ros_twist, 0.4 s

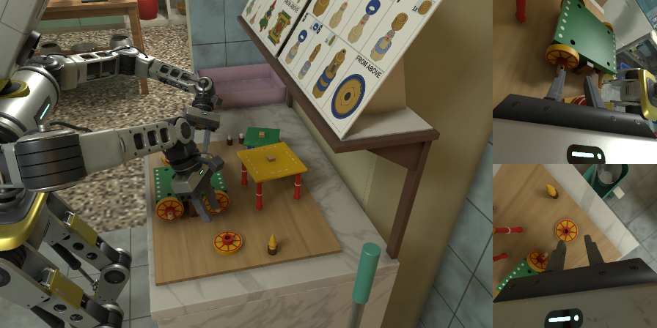R 486 -202 146, 31 -14 -94, -42 -91 0, 36. L 461 160 89, -18 -79 -59, -92 -8 39, 36. Base. Camera 491 -916 775, 9 81 -58, 99 -12 -1

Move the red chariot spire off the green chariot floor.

right_twist: {linear: {x: 0.000, y: 0.000, z: 0.000}, angular: {x: 0.00, y: 0.00, z: 0.00}}
right_gripper: {position: 0.036}
left_twist: {linear: {x: -0.123, y: 0.066, z: 0.122}, angular: {x: 1.07, y: -0.58, z: -0.31}}
left_gripper: {position: 0.040}
cmd_vel: {linear: {x: 0.000, y: 0.000}, angular: {z: 0.000}}
